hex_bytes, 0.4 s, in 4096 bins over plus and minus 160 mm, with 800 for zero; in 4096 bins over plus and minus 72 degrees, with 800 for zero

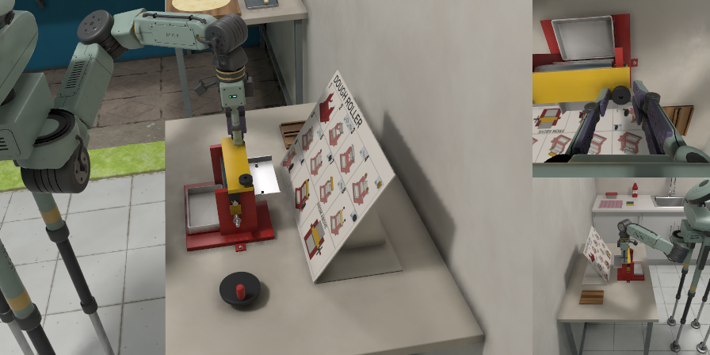R -108 718 1087, 0 100 0, -8 0 100, 38. Base. Camera 889, -3 62 78, 100 5 0

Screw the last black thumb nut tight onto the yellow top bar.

8008008007FD7FE66CCB7800800800
